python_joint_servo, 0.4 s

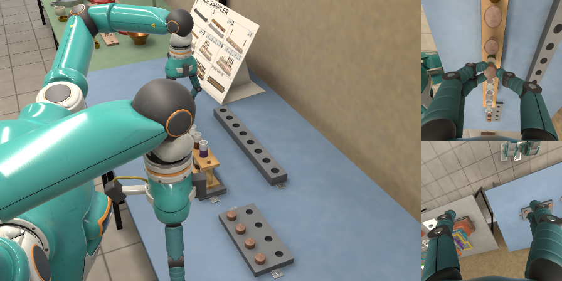R joints 38 147 11 107 -30 95 119, 328 -293 344, 0 0 -100, 0 100 0, 126, tips 0 -75 146, 12 74 147, -12 74 147. L joints 112 113 -74 119 -66 94 51, 369 392 174, -2 -4 -100, 96 29 -3, 13, tips 0 15 144, 12 -15 146, -12 -15 146. Torso joints 411. Base. Camera 336 -743 856, 8 81 -58, 99 -11 -1
right.servo_j([0.662, 2.559, 0.186, 1.862, -0.520, 1.655, 2.073])
right.gripper.move(0.126)
right.move_thumb(0.000, -0.075, 0.146)
right.move_index(0.012, 0.074, 0.147)
right.move_middle(-0.012, 0.074, 0.147)
left.servo_j([1.951, 1.969, -1.297, 2.083, -1.152, 1.646, 0.883])
left.gripper.move(0.013)
left.move_thumb(0.000, 0.015, 0.144)
left.move_index(0.012, -0.015, 0.146)
left.move_middle(-0.012, -0.015, 0.146)
torso.move(0.411)
base.move(0.000, 0.000, 0.000)

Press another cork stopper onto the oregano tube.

right.servo_j([0.658, 2.561, 0.188, 1.860, -0.519, 1.654, 2.073])
left.servo_j([1.908, 1.982, -1.323, 2.113, -1.180, 1.575, 0.875])
left.gripper.move(0.000)
left.move_thumb(0.000, -0.016, 0.126)
left.move_index(0.012, 0.011, 0.133)
left.move_middle(-0.012, 0.011, 0.133)
